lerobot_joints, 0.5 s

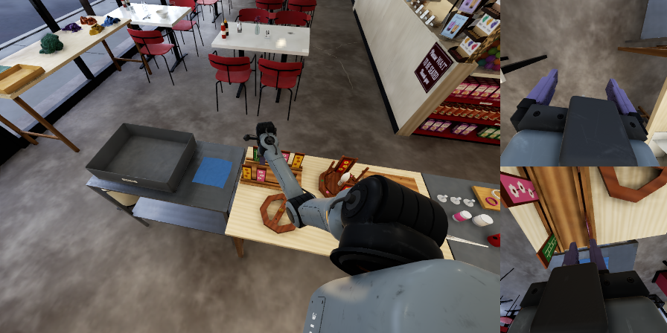R joints 12 15 43 81 13 -100 109, 367 -622 211, -1 0 -100, -22 98 0, 24. L joints -26 16 -20 135 -4 -95 29, 277 168 249, 18 0 -98, 0 -100 0, 94. Torso joints 657. Base. Head -66 55. Camera 189 -66 980, 24 -52 -82, -91 -41 0
{"right_j1.pos": 11.7, "right_j2.pos": 15.1, "right_j3.pos": 43.4, "right_j4.pos": 80.9, "right_j5.pos": 12.9, "right_j6.pos": -100.2, "right_j7.pos": 109.2, "right_grip.pos": 25, "left_j1.pos": -26.5, "left_j2.pos": 15.7, "left_j3.pos": -20.1, "left_j4.pos": 135.2, "left_j5.pos": -3.9, "left_j6.pos": -95.5, "left_j7.pos": 29.3, "left_grip.pos": 100, "t1.pos": 657.2, "forward.pos": 0.0, "left.pos": 0.0, "turn_left.pos": 0.0, "pan.pos": -65.9, "tilt.pos": 54.9}

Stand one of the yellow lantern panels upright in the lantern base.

{"right_j1.pos": 19.7, "right_j2.pos": 15.4, "right_j3.pos": 35.6, "right_j4.pos": 67.0, "right_j5.pos": 15.0, "right_j6.pos": -92.0, "right_j7.pos": 113.5, "right_grip.pos": 25, "left_j1.pos": -26.5, "left_j2.pos": 15.7, "left_j3.pos": -20.1, "left_j4.pos": 135.2, "left_j5.pos": -3.9, "left_j6.pos": -95.5, "left_j7.pos": 29.2, "left_grip.pos": 100, "t1.pos": 657.2, "forward.pos": -0.1, "left.pos": 0.0, "turn_left.pos": 0.0, "pan.pos": -65.8, "tilt.pos": 54.9}
